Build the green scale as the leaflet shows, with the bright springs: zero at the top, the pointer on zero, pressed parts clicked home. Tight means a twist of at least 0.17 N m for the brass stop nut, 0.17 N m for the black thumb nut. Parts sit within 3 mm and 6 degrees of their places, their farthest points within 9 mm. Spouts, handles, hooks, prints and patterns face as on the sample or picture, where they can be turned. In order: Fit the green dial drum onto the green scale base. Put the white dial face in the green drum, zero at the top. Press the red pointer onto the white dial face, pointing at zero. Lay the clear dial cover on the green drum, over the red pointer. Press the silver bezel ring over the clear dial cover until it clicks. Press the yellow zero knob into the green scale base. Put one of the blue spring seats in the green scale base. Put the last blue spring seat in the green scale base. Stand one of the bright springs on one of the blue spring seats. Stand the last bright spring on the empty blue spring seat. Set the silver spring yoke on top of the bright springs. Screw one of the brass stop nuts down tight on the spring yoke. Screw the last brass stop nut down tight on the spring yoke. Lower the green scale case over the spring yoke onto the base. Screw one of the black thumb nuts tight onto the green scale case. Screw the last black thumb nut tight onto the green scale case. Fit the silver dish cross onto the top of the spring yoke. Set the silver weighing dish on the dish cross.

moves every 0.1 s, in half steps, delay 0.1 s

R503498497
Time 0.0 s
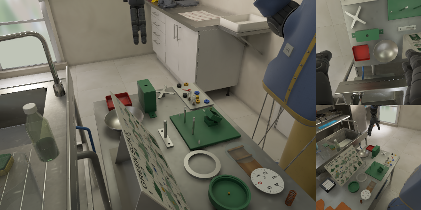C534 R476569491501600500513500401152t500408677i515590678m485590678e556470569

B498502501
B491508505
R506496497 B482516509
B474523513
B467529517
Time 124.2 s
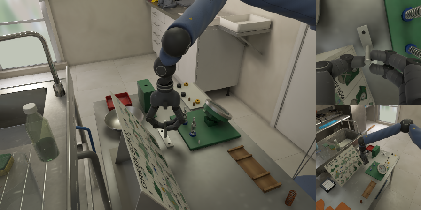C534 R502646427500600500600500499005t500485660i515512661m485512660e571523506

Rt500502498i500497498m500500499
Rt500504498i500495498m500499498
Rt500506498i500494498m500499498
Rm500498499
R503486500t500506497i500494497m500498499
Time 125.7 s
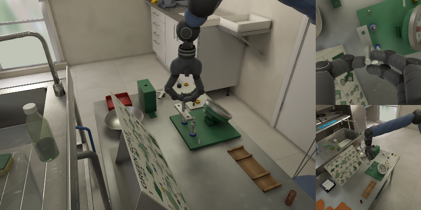C534 R522617436499600500600501499001t500486659i515512661m485507658e582506525

R520508507e499508510
R510520504e494514503
R506510500
hold
hold
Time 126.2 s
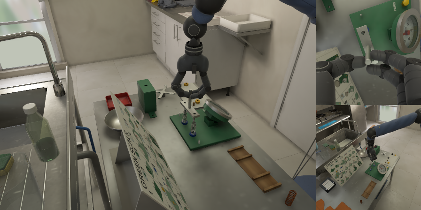C534 R527617438500600500600500499001t500486659i515512661m485507658e584506529

R504496498
hold
hold
R503498497
hold
hold
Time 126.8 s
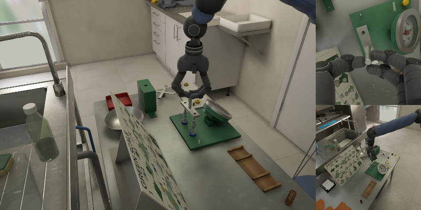C534 R527617438500600500600500499001t500486659i515512661m485507658e584506529

hold
R503500500500502500500
R501504499500504500500
R501508499500506500500
R501508499500506500500
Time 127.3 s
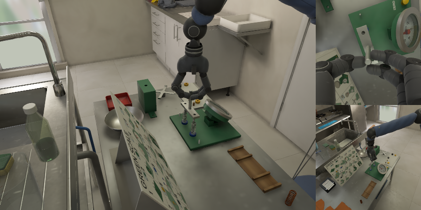C534 R527618438500600500600500496001t500486659i515512661m485507658e583507529

R503506500
R503504500
hold
R503498497
hold
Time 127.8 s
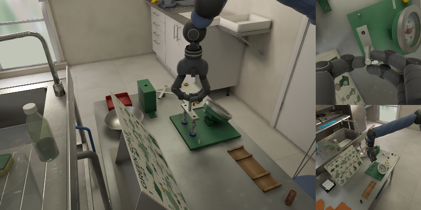C534 R527620438501600500600499494001t500486659i515512661m485507658e583508529

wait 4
R503494500
Rt500505497i500492496
hold
hold
R501506499
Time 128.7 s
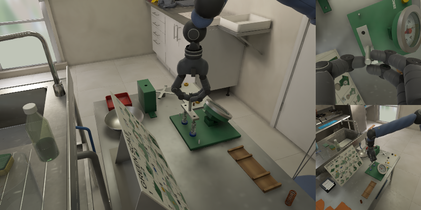C534 R527620438500600500600500494001t500486659i515512661m485507658e583508529

R501516499
R503520500
R503518500
R504508498
R504500498
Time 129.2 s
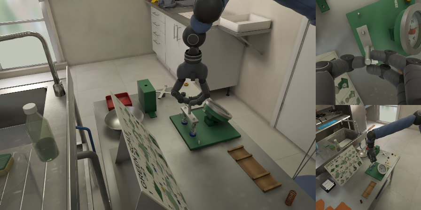C534 R527625438501600500600499494001t500486659i515512661m485507658e581511529

hold
hold
R501498499t500503499i500496498
R501500499t500500499i500499500
R503500500t500498500i500502500m500502500
R503496500t500497500i500503500m500503500
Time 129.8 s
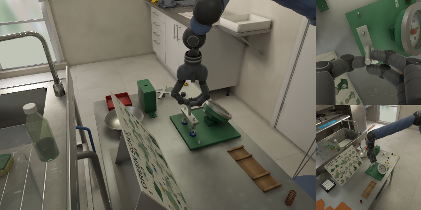C534 R527626438501600500600499494002t500485659i515512661m485507658e581511529

R503482500t500496500i500505500m500505500
R503468497t500493500i500508500m500510501
R503462497t500495499i500506499m500510501e507480493
R504466498m500508502e505482491
R501478499m500505501
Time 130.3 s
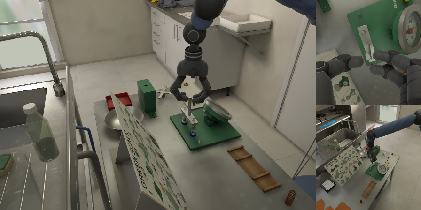C534 R527621438500600500600500494016t500478659i515519661m485515659e583508529

R501492499
hold
hold
R504486501t500497500i500504499m500504500
R506478505
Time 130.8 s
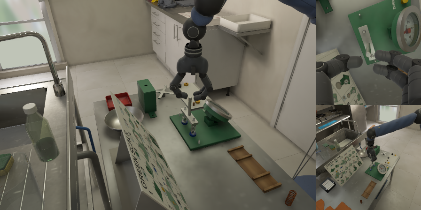C534 R527618438501600500600499494020t500477658i515521660m485520660e584506529

R511488518501498501500t500497500
R515508535
R519522557500496500500m500501500
R524532578500494500500
R527536586501492499500e522526577
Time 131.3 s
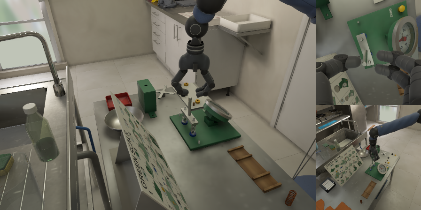C534 R530619446500600501600500496027t500474658i515524660m485524660e586507537

R529536591501492499500e525526577
R530536589500490500500e528530579
R530538589500490500500e530534581
R527538589501490499500e531536576
R527538589501490499500e534538573
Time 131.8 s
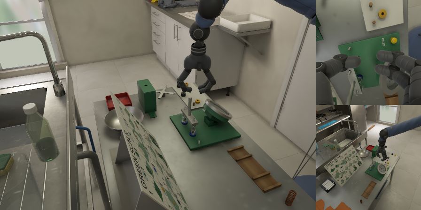C534 R538631473500600500600500506028t500474658i515525660m485524660e596516563

R527540584500492500500e533540568
R525546574501492501500
R520560558503492500500
R513570539501494499500
R507562519500496500500e498532511
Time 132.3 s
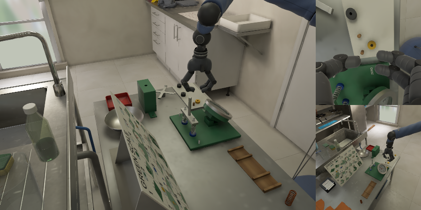C534 R543645493501600501599499514028t500474658i515525660m485524660e602527578

R506544508
R503518500
R504502498
hold
hold
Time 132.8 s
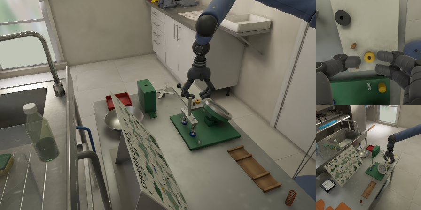C534 R544654495501600501599499515028t500474658i515525660m485524660e602530579

R500510497
R501524496e490528502
R503528497e492538506
R501522499e493534505
R501510499
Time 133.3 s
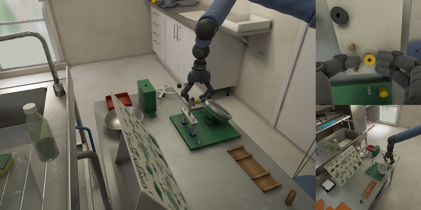C534 R544659495501600501599499515028t500474658i515525660m485524660e600534579

R504500498
hold
hold
Rt500504501i500496501m500496501
Rt500505501
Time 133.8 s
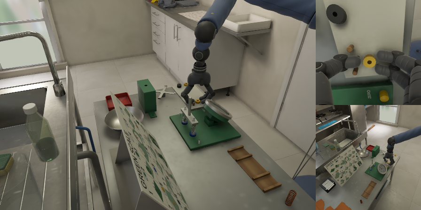C534 R544660495501600501599499515027t500475658i515524660m485524660e600536579

Ri500495500m500495500
Rt500504500i500495500m500495500
Ri500495500m500495500
Rt500503500i500495500m500495500
Rt500498500i500498500m500501500
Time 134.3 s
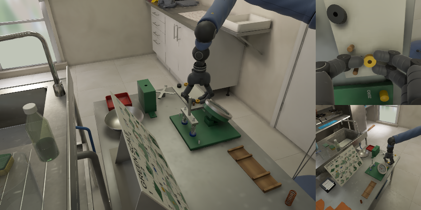C534 R544660495501600501599499515015t500480659i515517660m485517660e600536579

Rt500500499i500499499m500499499
R501496499t500502498i500499499m500499499
R501480499500498500500
R500458494500494500500t500503499i500498499m500497499
R495442479500486500500
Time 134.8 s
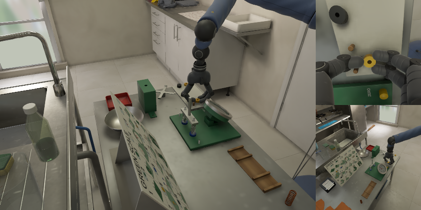C534 R544658495501600501599499516014t500480658i515517660m485517660e600535579

R488436462500478500500
R480444444500472500500e475462453
R475454429500468500500e466460437
R472460424500466500500
R470460422500464500500
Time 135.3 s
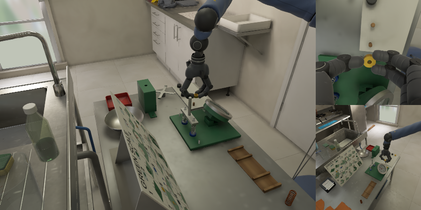C534 R537643479501600501590499543014t500480658i515517660m485517660e594524566

R470460422500464500500
R472460421500464500500
R469458415499464501500e470468419
R467458417499466501500e475468421
R472462429500474503500e478476432
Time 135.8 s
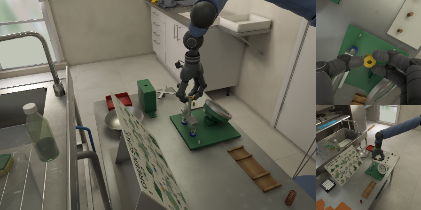C534 R528632457501600501571499571014t500480658i515517660m485517660e586515544

R480472444499482501500
R490492467500490500500
R496508486500496500500
R501508496499498501500
hold
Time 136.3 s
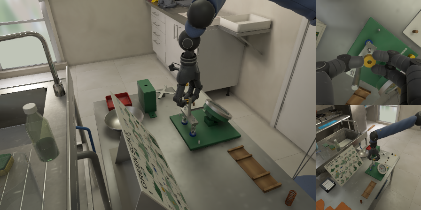C534 R525631449501600501564499577014t500480658i515517660m485517660e583513536

hold
hold
R499506501501500499500
R494518503504500498500
R494522503
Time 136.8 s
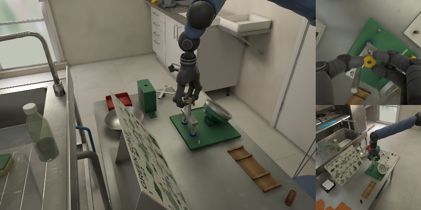C534 R524632449501600501564498577014t500480658i515517660m485517660e582514536

R497520503
R500514503
R503508500
hold
hold
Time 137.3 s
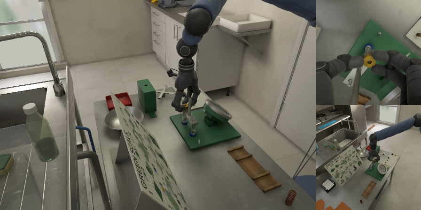C534 R523637450501600502564498577014t500480658i515517660m485516660e581516535

hold
R503500500501500499500t500501500
R503504500
R501506499
R501504499500502500500
R503500500500514500500
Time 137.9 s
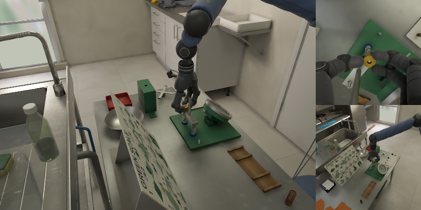C534 R523639450502600503564497577014t500480658i515517660m485516660e580517534

R503498500500526500500t500502499i500497499
R501498499500532500500e497508500
R501498499501530501500
R503498497501518501500
hold
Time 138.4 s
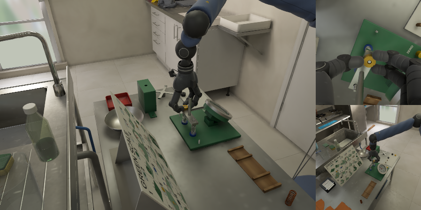C534 R523639450502600503580497560014t500480658i515516660m485516660e580518534

hold
R504498498497498503500i500498499
R504498498496498504500t500501500i500499500m500499500
Rt500499500i500501500m500501500
R506498497t500498500i500502500m500503500
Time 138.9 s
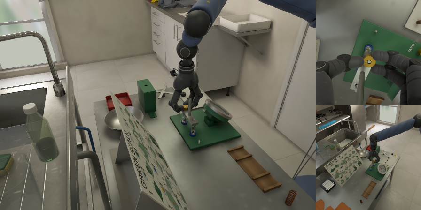C534 R523639450501600501580499560014t500480658i515516660m485516660e580519537

R519498490t500498500i500502500
R531498490
R507496517
R474496544t500501499
R461498532
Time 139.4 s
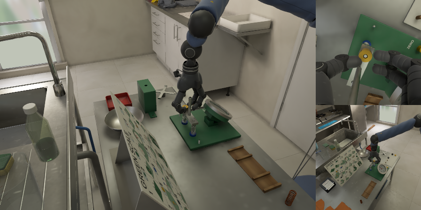C534 R525639451500600501580499560023t500474660i515519660m485519660e581519539

R470498497t500505497
R502496462t500503499i500501500m500501500e489498471
R534496447t500501500m500496499e492496474
R542496465m500494498e498500493
R533496500e505504518
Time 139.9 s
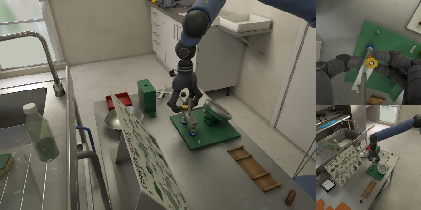C534 R525639447501600501580499560021t500479658i515523661m485521660e580519536

R500496535m500499500e509506529
R470498551e507510528
R461500532t500504499e497510503
R470500497t500505498e489506479
R504496463e487502470
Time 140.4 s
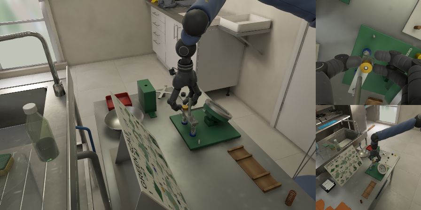C534 R521639454501600500580499560020t500477659i515520660m485520660e581520539

R534496447t500501500e490502475
R544498467m500493498e497502494
R533498500t500499501m500497499
R500496535t500499500
R470498551m500501500
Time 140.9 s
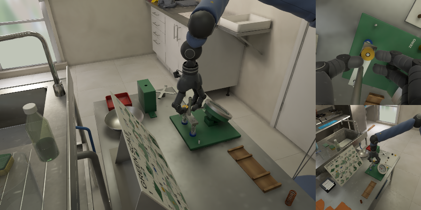C534 R527639448500600501580499560019t500479659i515521660m485519660e580519537

R461500532
R471498496t500505498
R505496461
R534496447t500501500m500496499e493496475
R541496467m500493498
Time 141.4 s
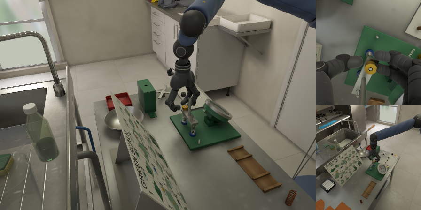C534 R521640451501600501580499560021t500479658i515520660m485525662e580520537

R533496500m500497499
R502498534
R470498551
R461500535
R470500497t500505498m500501500
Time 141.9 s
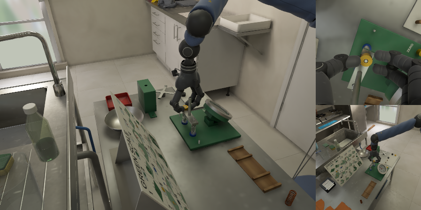C534 R522639454501600501580499560021t500476659i515520660m485519660e581520539

R504496460t500501499e489498471
R534496447m500496499e492496474
R542496468m500493498e498500496
R533496500m500497499e505504518
R502496534t500500501e507508528
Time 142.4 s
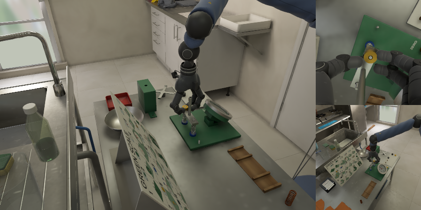C534 R526640447500600501580499560020t500479658i515522661m485521660e580519536

R470498551e505510524
R459500533e499508504
R471500496t500505498e490506481
R505498461t500502499e487502470
R534498447
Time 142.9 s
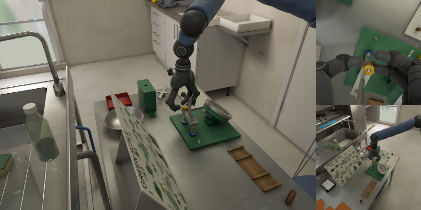C534 R520640452501600501580499560021t500479659i515520660m485525661e580520537

R542498468t500499500m500493498
R533496500m500497499
R502496534m500499500
R470498551m500501500
R461500532t500504499
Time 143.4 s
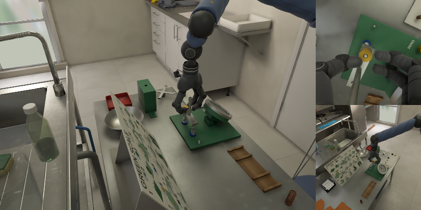C534 R525639451500600501580500560023t500474660i515520660m485519660e581520539

R473498494t500505498
R504496460e488498468
R531496447e492496474
R524496473t500499500m500493499e497500492
R506498508t500499500e502504510
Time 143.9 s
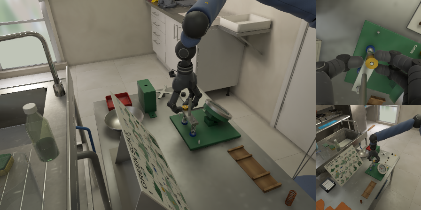C534 R523640448501600501580499560021t500479658i515522661m485523660e580520535

R497498516m500499500
Ri500497498
Ri500499499
hold
R507496498
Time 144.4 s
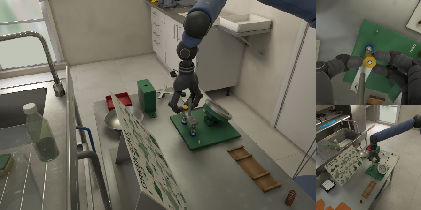C534 R523640450501600501580499560019t500478658i515520660m485520660e580519537

R521496492i500500501
R529496491
R507496517t500501500
R474496544t500502500
R462498533t500504499
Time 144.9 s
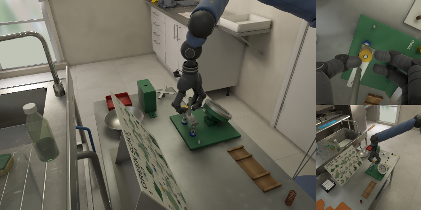C534 R525639451500600501580499560023t500474660i515520660m485520660e581520539

R471500496t500506498
R504498460t500502499
R534496447e492496474
R542498468t500499500m500494498
R533496500m500497499
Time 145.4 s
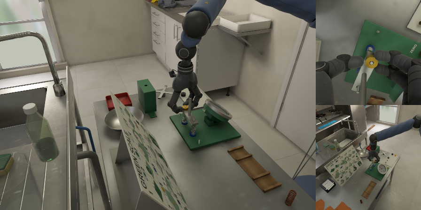C534 R523640448501600501580499560020t500479658i515522661m485522661e580520535

R500498535i500497499m500499500
R470498551i500499499
R461500535
R471500496t500505499
R504496460t500502500e488498468
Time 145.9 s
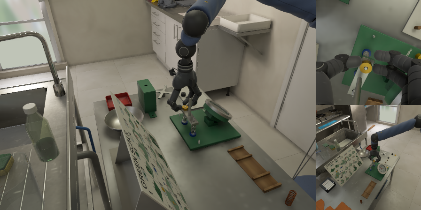C534 R521640454501600501580499560020t500478659i515520660m485522661e580521538

R535496446e492496474
R544498467m500494498e498500496
R533498500m500497499
R500498535m500499500
R470496551
